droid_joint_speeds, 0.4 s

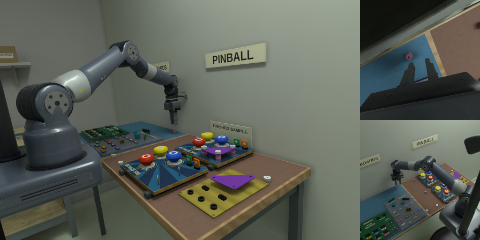R joints -22 71 36 0 73 32, 657 247 56, -1 0 -100, -17 -99 1, 29. Torso joints 495. Base. Camera 12 -725 312, 56 80 -21, 80 -59 -9

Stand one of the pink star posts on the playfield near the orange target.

[-0.08, 0.31, -0.54, 0.00, 0.24, -0.28, 0.73, 0.000, 0.000, 0.000, 0.000]
